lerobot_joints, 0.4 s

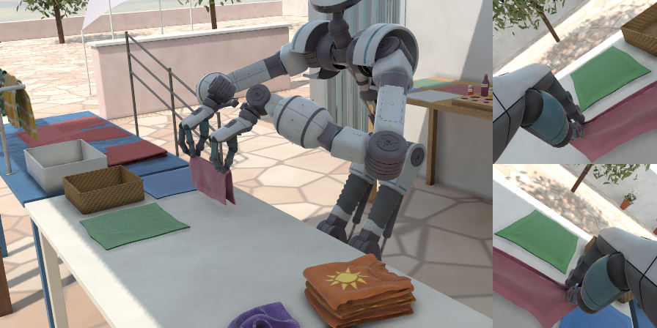R joints 85 46 -66 123 31 -85 68, 703 -114 166, 14 1 -99, 99 -1 14, 0, tips 22 41 153, 30 62 155, 7 61 153. L joints 77 41 -55 122 27 -89 60, 706 100 164, 14 0 -99, -99 2 -14, 0, tips 21 -43 154, 31 -62 155, 5 -63 154. Torso joints 452. Base. Camera 1583 1714 747, -49 -82 -30, -85 53 -5
{"right_j1.pos": 85.5, "right_j2.pos": 46.1, "right_j3.pos": -65.6, "right_j4.pos": 123.1, "right_j5.pos": 31.1, "right_j6.pos": -85.4, "right_j7.pos": 68.2, "right_grip.pos": 0, "right_thumb_x.pos": 21.7, "right_thumb_y.pos": 41.3, "right_thumb_z.pos": 153.3, "right_index_x.pos": 30.3, "right_index_y.pos": 61.9, "right_index_z.pos": 154.7, "right_middle_x.pos": 6.6, "right_middle_y.pos": 60.9, "right_middle_z.pos": 153.3, "left_j1.pos": 76.5, "left_j2.pos": 40.7, "left_j3.pos": -54.9, "left_j4.pos": 122.4, "left_j5.pos": 27.1, "left_j6.pos": -89.5, "left_j7.pos": 60.2, "left_grip.pos": 0, "left_thumb_x.pos": 20.7, "left_thumb_y.pos": -42.8, "left_thumb_z.pos": 153.8, "left_index_x.pos": 30.7, "left_index_y.pos": -62.2, "left_index_z.pos": 154.8, "left_middle_x.pos": 5.3, "left_middle_y.pos": -63.1, "left_middle_z.pos": 153.6, "t1.pos": 451.9, "forward.pos": 0.0, "left.pos": 0.0, "turn_left.pos": 0.0}

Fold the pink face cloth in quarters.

{"right_j1.pos": 85.5, "right_j2.pos": 46.1, "right_j3.pos": -65.6, "right_j4.pos": 123.3, "right_j5.pos": 30.8, "right_j6.pos": -85.6, "right_j7.pos": 68.3, "right_grip.pos": 0, "right_thumb_x.pos": 26.0, "right_thumb_y.pos": 78.4, "right_thumb_z.pos": 137.7, "right_index_x.pos": 28.4, "right_index_y.pos": 36.4, "right_index_z.pos": 142.5, "right_middle_x.pos": 6.8, "right_middle_y.pos": 51.9, "right_middle_z.pos": 147.8, "left_j1.pos": 76.6, "left_j2.pos": 40.8, "left_j3.pos": -54.8, "left_j4.pos": 122.5, "left_j5.pos": 27.3, "left_j6.pos": -89.5, "left_j7.pos": 60.1, "left_grip.pos": 0, "left_thumb_x.pos": 25.7, "left_thumb_y.pos": -82.3, "left_thumb_z.pos": 136.7, "left_index_x.pos": 28.0, "left_index_y.pos": -37.6, "left_index_z.pos": 142.4, "left_middle_x.pos": 6.7, "left_middle_y.pos": -52.2, "left_middle_z.pos": 147.6, "t1.pos": 451.9, "forward.pos": -0.1, "left.pos": 0.3, "turn_left.pos": 0.0}
